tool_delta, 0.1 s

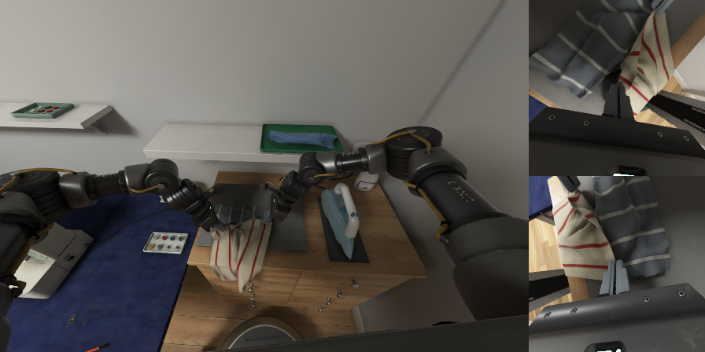R 5 606 364, -47 87 -10, 6 14 99, 2. L -158 597 327, 39 92 0, 47 -20 -86, 2. Base. Head -5 45. Camera 1524, 0 71 71, 100 0 0

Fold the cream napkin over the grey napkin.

R500500500500500500501 L503490496490501509501 B500500500
